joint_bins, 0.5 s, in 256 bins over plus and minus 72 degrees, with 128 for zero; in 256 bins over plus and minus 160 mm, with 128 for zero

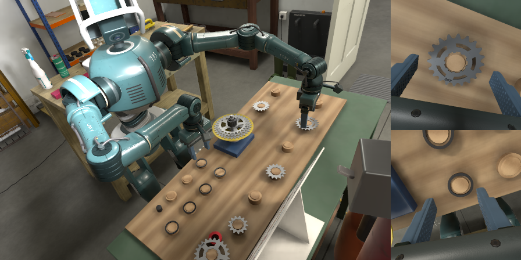R joints 89 24 -94 115 -93 85 -80, 358 -33 84, 1 1 -100, -15 -99 -2, 56. L joints 91 38 -101 56 -83 81 -157, 598 335 69, 1 0 -100, 11 -99 0, 98. Torso joints 443. Base. Camera 868 -501 774, -56 51 -65, 76 62 -17

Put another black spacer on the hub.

125 130 125 128 124 125 127 130 128 128 128 128 128 128 128 228 128 128 128 128
